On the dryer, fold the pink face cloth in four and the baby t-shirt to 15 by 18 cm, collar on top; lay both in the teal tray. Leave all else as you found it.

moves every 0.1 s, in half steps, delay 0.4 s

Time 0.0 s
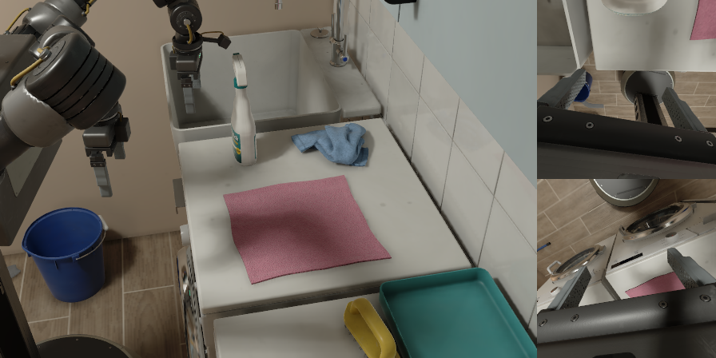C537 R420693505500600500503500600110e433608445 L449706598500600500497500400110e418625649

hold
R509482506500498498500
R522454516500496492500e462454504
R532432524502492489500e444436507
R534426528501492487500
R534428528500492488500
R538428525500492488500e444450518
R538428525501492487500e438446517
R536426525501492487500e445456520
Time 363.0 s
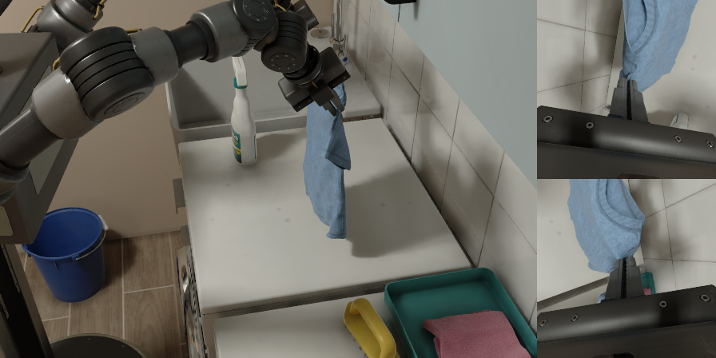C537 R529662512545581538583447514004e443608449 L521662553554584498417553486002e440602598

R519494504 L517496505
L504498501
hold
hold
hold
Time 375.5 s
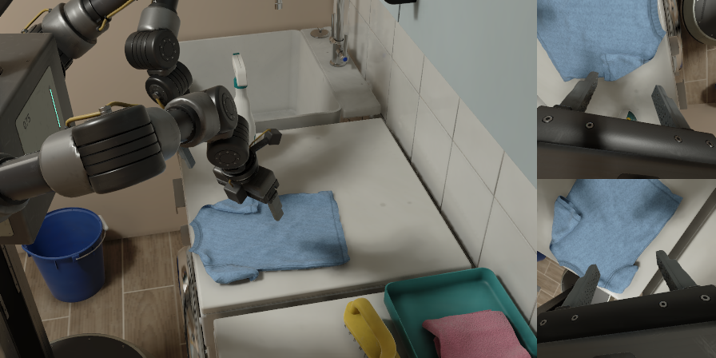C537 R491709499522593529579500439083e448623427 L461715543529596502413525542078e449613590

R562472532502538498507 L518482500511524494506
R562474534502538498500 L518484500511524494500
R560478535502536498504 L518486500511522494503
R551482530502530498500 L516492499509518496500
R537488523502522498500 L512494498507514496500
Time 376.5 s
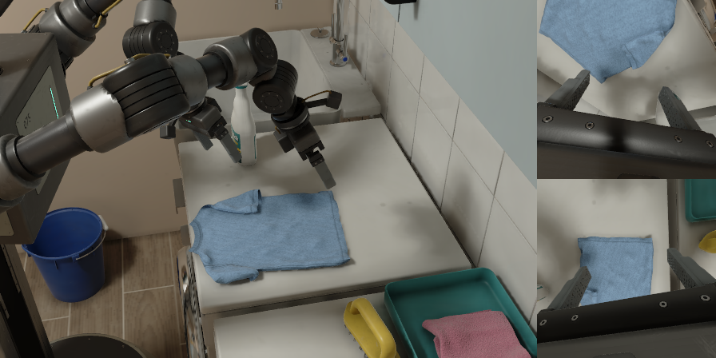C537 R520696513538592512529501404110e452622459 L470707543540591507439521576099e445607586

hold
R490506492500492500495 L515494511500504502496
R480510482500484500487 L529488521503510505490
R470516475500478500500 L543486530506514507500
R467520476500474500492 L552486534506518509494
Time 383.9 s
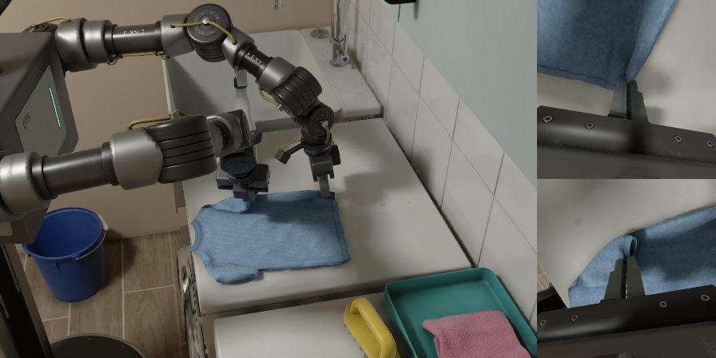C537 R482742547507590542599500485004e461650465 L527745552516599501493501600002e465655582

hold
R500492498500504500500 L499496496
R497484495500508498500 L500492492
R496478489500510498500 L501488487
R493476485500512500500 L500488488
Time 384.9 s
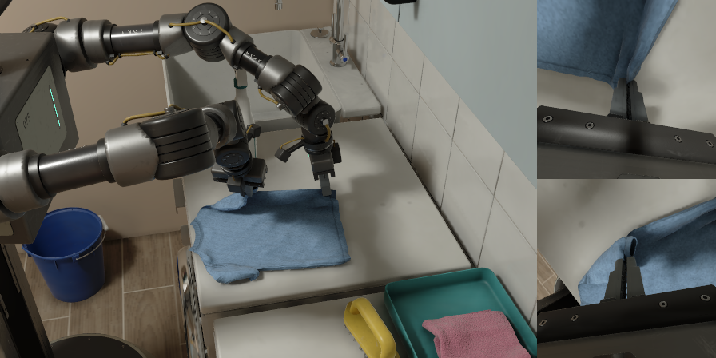C537 R481736544510590541597500475004e461645462 L527742550516599502493500600002e464654579

R493494475500520500500 L501500485504500499500
R492496473500522500500 L501502485506500499500
R494496471500522500500 L501502485
R496498470498522500500 L501502487504500501500
R496500470498522500500 L500504488504500501500
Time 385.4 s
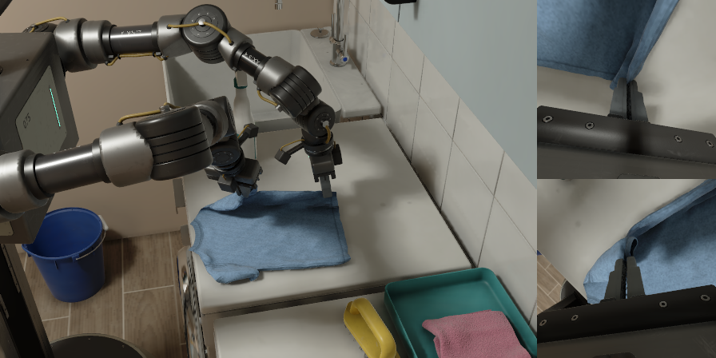C537 R479733539517590539592500461004e460642457 L527740546517599502493499600002e464653576

R496504470500522500500 L500504488506500499500
R496506470500522500500 L500506490506500499500e497518474
R496512472500522500500e499498496 L502508489506500499500e496522472
R496518472500522500500 L500510490506500499500
R497522474500522500500 L500508490
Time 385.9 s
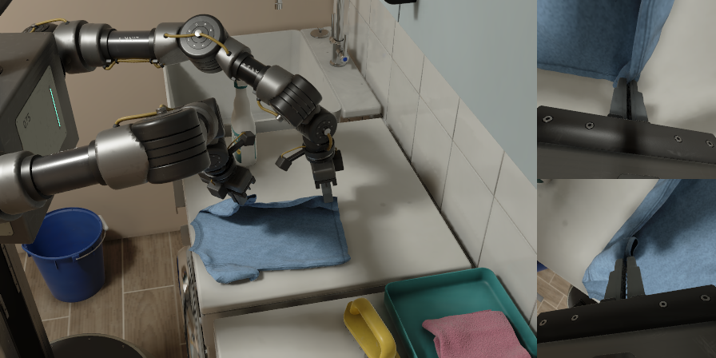C537 R478732532524591535583500444004e460640453 L527741542517598506493495600002e463655568

R497522474500522500500 L500510490506500499500
R499524474498520500500 L502510489506500499500
R499526476500518500500 L500510490506502499500
R499528478500516500500 L500510492506502499500
R500528480500516500500 L501512494506500499500
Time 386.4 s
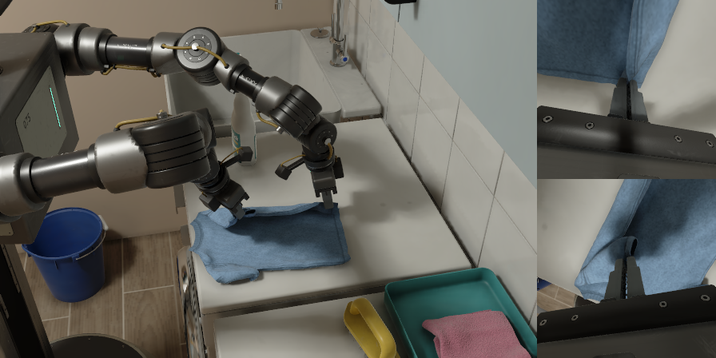C537 R477737524531590530570500428004e460641451 L527743540518598510493491599002e462659561

R499526486500514500495 L500510492506500499500
R498520490500510500500 L501504494
R499510494 L499502496502500498500
hold
hold
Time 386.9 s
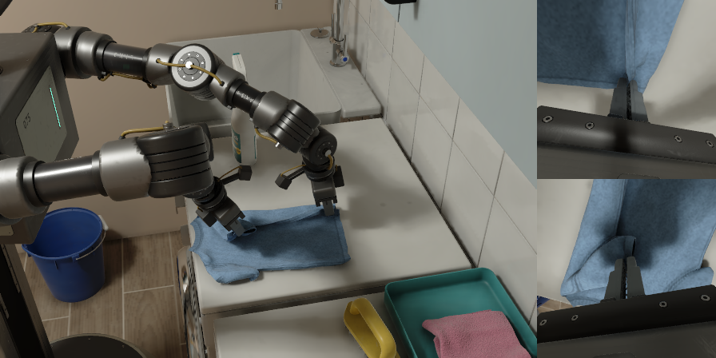C537 R477743518535591524558500418004e461646450 L528746537518597515493486599002e460664554

hold
hold
hold
R500498500500500500514 L500498500500500500514
R500494500500500500525 L500496500500500500525
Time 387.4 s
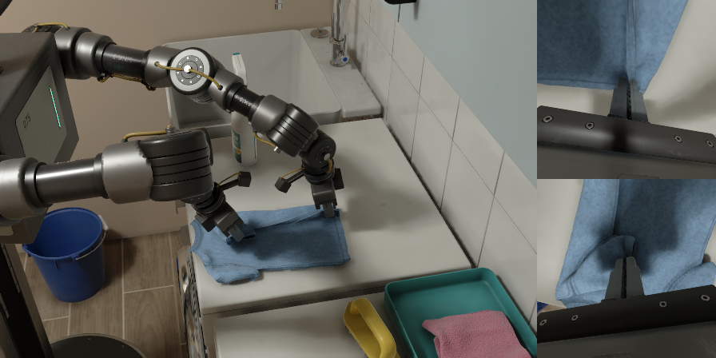C537 R477745518536591523555500417003e461648451 L528746537520597516493485599002e459665552

R504492497 L499494496
R505488493500500500518 L500490490502500500511
R504478491 L501478485
R504466491 L501466484
R503456495e489458494 L500454490
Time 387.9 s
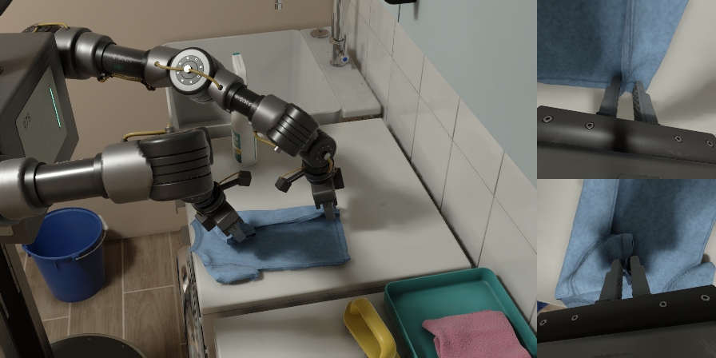C537 R477745517535591523555500417020e461647450 L528746536520597516493485599026e459665552

R500452498500502500504 L499450496500500500503
R495456495498506500500 L502462491497502496500
R491466486498512502503 L506478480496506493500
R489472476498518502500 L508488468498508488500
R489472468499522504503 L510488459497510484503
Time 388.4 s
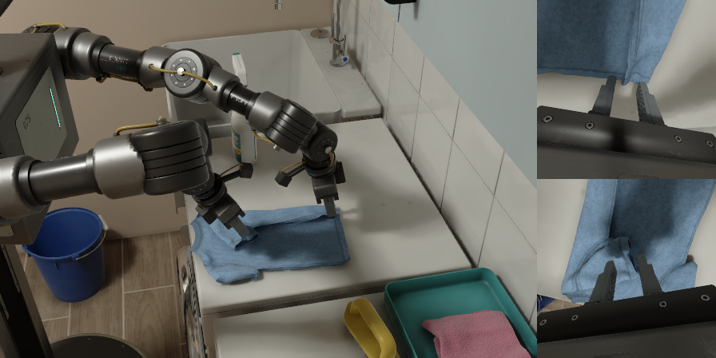C537 R478737516536590524555500417035e460642448 L528738533520597517493484598033e457663548

R490474461499524504500 L509488453494510483500
R490480459499524504503 L508492451494510483500
R491488457497522505500 L508494449494510483500
R495494454497522505500 L508500447494510483500
R498502449501522504500 L507504445492510483500
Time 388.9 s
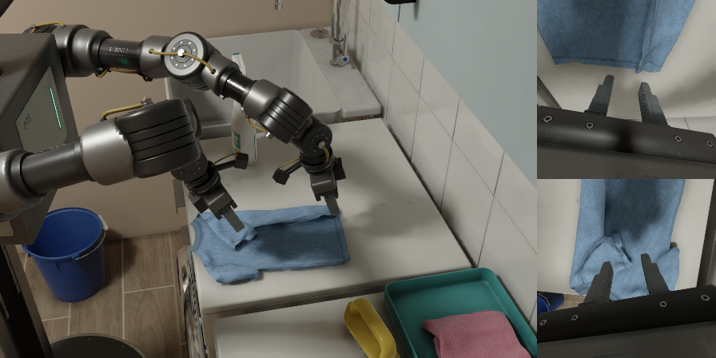C537 R476728510536591518543500410041e457633447 L530733526530595513498487599036e458656550

R499510447503524504500 L505512444493510485500
R502518442503524505500e497510458 L504518442493510487500
R502524442505522505500e496516452 L504522440493510487500
R504526450505518505500e497520456 L504520450496508489500e494534483
R503522463503512504500 L503516463496506491500e498532492
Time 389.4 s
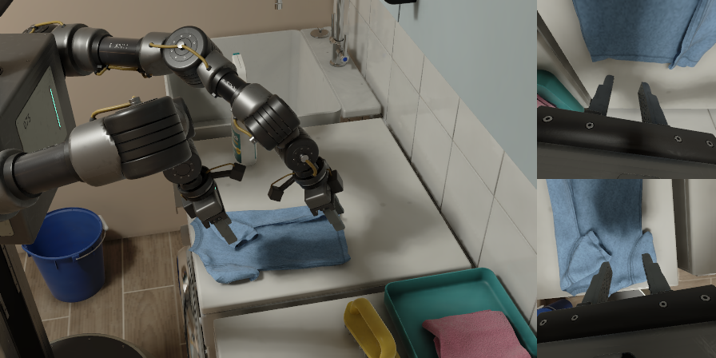C537 R474727498536593510523501403044e454629441 L531733513544590504505492600036e458654551

R502512481500506502500 L500510482e500518498
Le500506500
R500498500
hold
R500502500 L500500500
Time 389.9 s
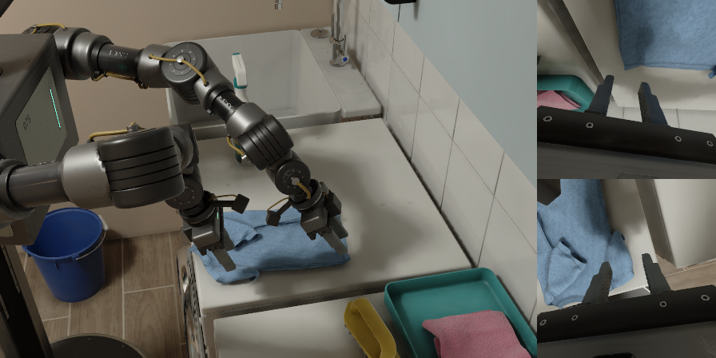C537 R475732486534594508508505400044e453633430 L532738500553585497512496599036e457660546

R502510502 L502506500
R503520504500500500497 L502514502
R503530505 L500522502
R503538505 L500524502e502526502
R503542505 L502526500
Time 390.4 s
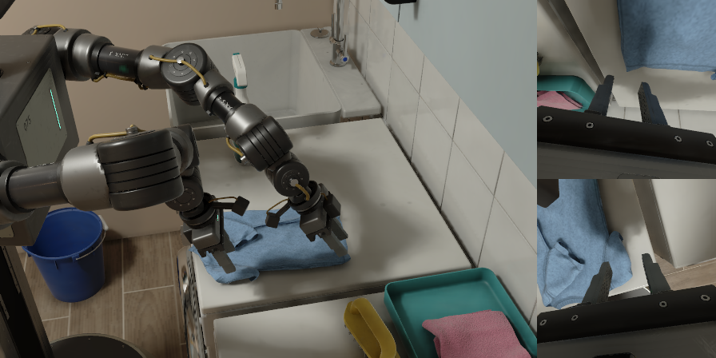C537 R475733485534594507507505400044e453634429 L532738500553585497512496599036e457661546

R503540505500500498496 L502526502
R503534505 L500522500
R501524504 L500514502
L500508502
L500502500
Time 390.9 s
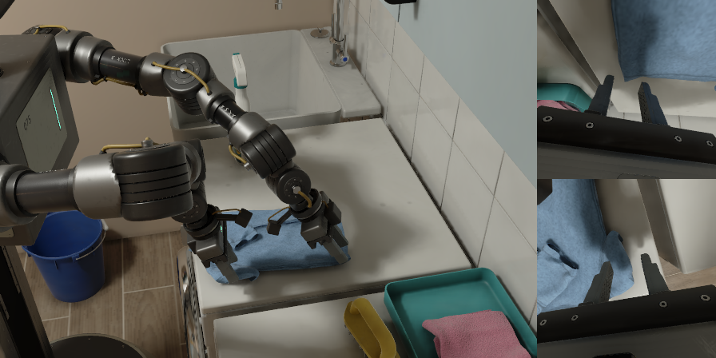C537 R476742487534594507507505400037e456640431 L533744500553585497512496599036e457666546

R500500500
hold
L500500500
R500506500 L500506500
R500510500 L500510500
L498508500
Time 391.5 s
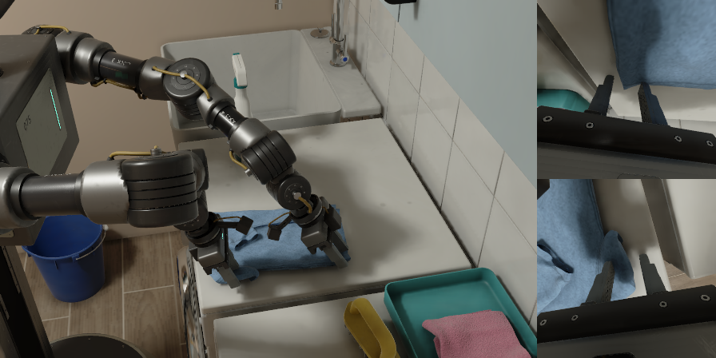C537 R476746487534594507507505400037e458645433 L533746500553585497512496599036e456669545

R498502500 L498502500
R498500500 L498498500
R498502500
R500502500 L500500500
R502502500500500500493 L502502502500500500493
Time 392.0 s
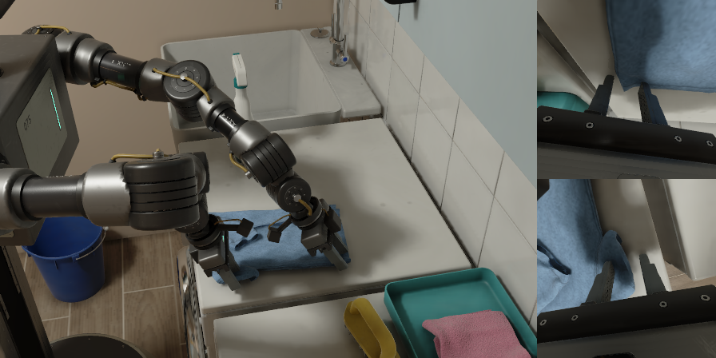C537 R476747487534594507507505400037e458646433 L533748500553585497512496599036e456670545

R501502504 L501502504
R500500508500500500485 L499500506500500500490
R498500511 L500500508
R498500511500500500490 L502500510500500500490
R500500508500500500490 L502500510500500500490
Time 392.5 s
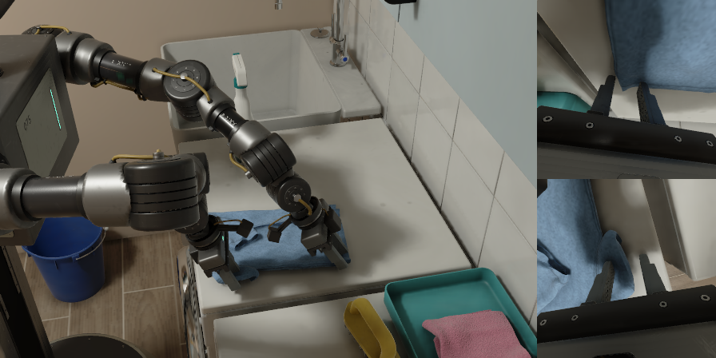C537 R476748487534594507507505400033e458647433 L533748501553585497512496599029e456670545

R500500508500500500494 L502500510500500500494
R500500510500500500494 L500500510500500500494
R500502510 L500500510500500500495
R499502506 L501500506
hold
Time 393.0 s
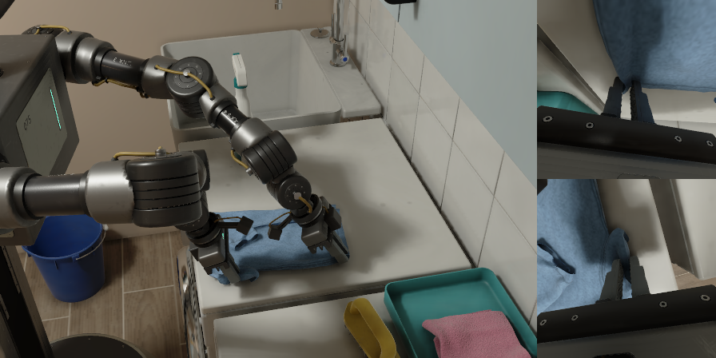C537 R476748489534594507507505400006e458647435 L533748503553585497512496599006e457669548

R500500500 L500502500
hold
hold
R501494504 L500496502498498500500
R499488506 L501492504
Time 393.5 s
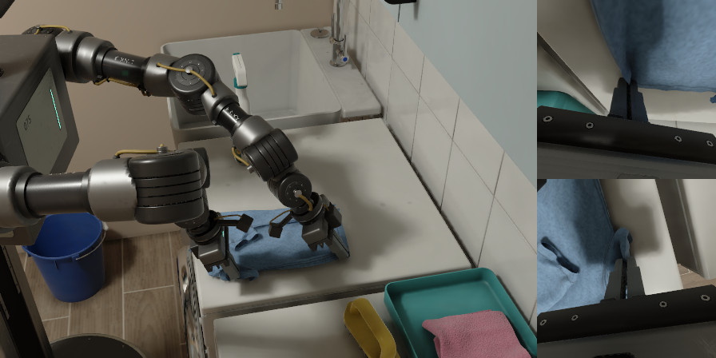C537 R476748491534594507507505400004e459647437 L533748504553585497512496599002e458669550

R500480508498500500500 L499488506498498500500
R498476509 L499484506498496502500
R498472511496500501500 L499482506
R500474510 L499484504498496502500
R500478508 L499488504
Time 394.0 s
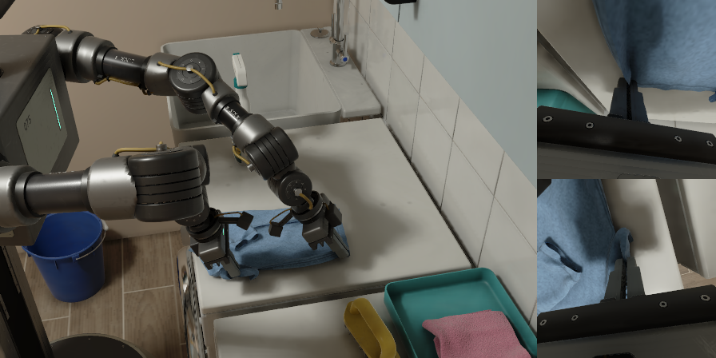C537 R476746492534594507507505400004e459646437 L533747505553585497511497599002e459668550

R499484506498500500500 L501492504
L500496502
hold
hold
L500498500
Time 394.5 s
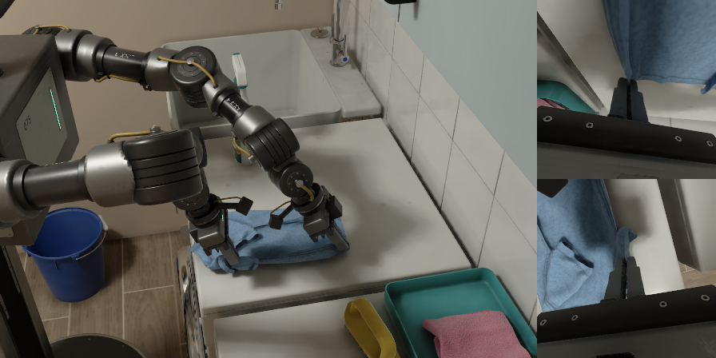C537 R476740494534594505507503400004e458641440 L533744506551586497508498600002e459666552

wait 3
R499492506 L499496504
R499486513500500498500 L497492507498498500500
R498480519 L498488511
R497478523498500498500 L497488515498498502500
R497480525 L497490515
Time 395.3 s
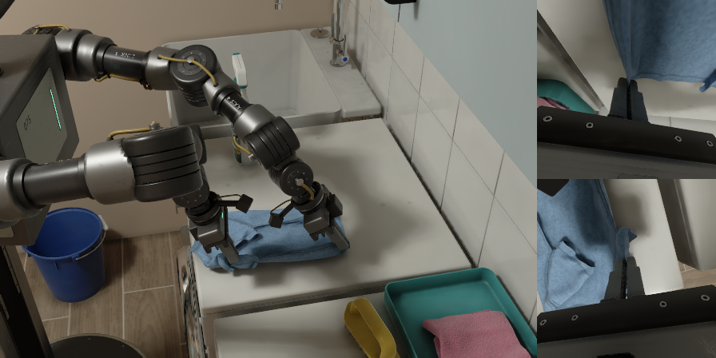C537 R476740494534594504507502400004e458640441 L533743506551586497508498600002e459665552

R499484525498502498500 L499492515498498502500
R499488525 L499494515
R497490527498500498500 L499496513
R496494529 L499498513498500502500
R498496529496500499500 L499498513
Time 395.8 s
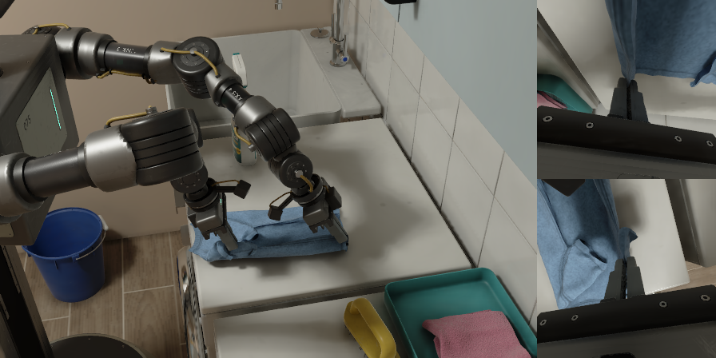C537 R475735500535594503507501400004e458636446 L533741509551586497507500600002e461663556

R498498529496500499500 L499500513496500503500
R498500529496500499500e495492544 L499502513
R498500529496500499500 L499502515496498501500
R496500529496500499500 L499502513496500501500
R498500529496500499500 L499502513496500503500
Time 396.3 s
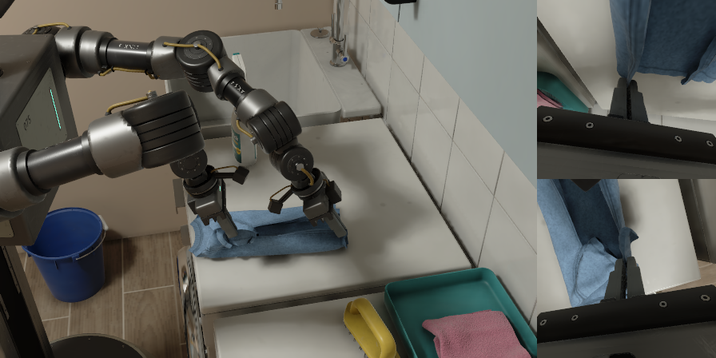C537 R475733507536593500507498400004e457635455 L533740513549587496506501600002e462661561

R497504527496500501500 L498504511496500503500
R497510527496500501500 L498508509
R497514525494500499500 L500508510496500501500
R499518525 L500508510
R499518525496500499500 L498508511496500503500
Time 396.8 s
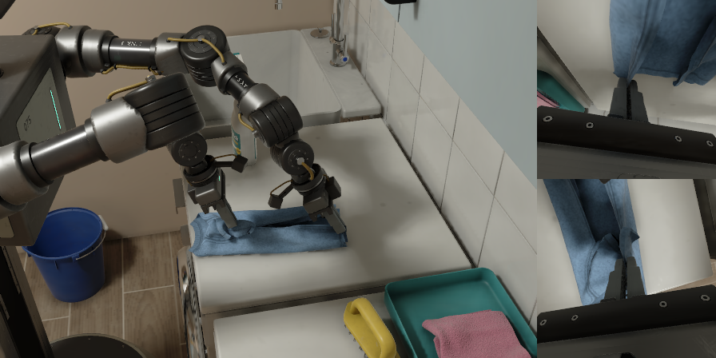C537 R474733514537593497507494400004e456634466 L532740516548588493506504600002e463661566

R499520523496500499500 L498510511496500503500
R498520521496500499500 L500510508496500503500
R498522521496500501500 L500510508496500503500
R498524519496500501500 L498510509496500501500
R497520515 L498510509496500501500
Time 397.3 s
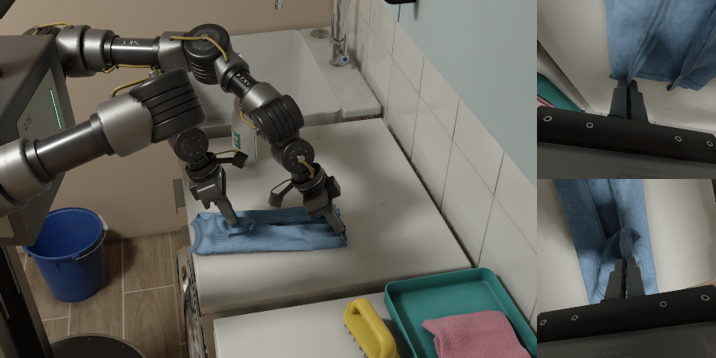C537 R474737521537593493507490401004e456637476 L532743519546588491506507600002e464662570

R498516511498500498500 L499508504
hold
L500500500
hold
R500500500
